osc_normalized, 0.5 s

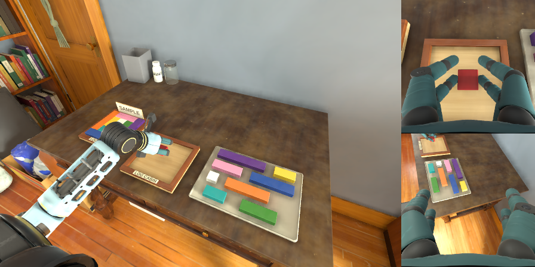R 535 -283 344, 32 73 -60, 94 -30 14, 112, tips 19 -66 131, 19 66 131, -19 66 131, -19 -66 131. L 507 376 84, 69 1 -73, 2 -100 1, 28, tips 19 23 131, 19 -22 131, -19 -24 131, -19 24 131. Base. Camera 128 37 582, 66 32 -67, 44 -90 0

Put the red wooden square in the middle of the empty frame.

[0.000, 0.000, 0.000, 0.000, 0.000, 0.000, -1.00, 0.000, 0.000, 0.000, 0.000, 0.000, 0.000, 0.000, 0.000, 0.000, 0.000, 0.000, 0.000, 0.002, 0.008, -0.011, 0.000, 0.000, 0.000, 0.49, 0.000, 0.000, 0.000, 0.000, 0.000, 0.000, 0.000, 0.004, -0.006, 0.000, -0.007, -0.001, 0.000, 0.000, 0.000]
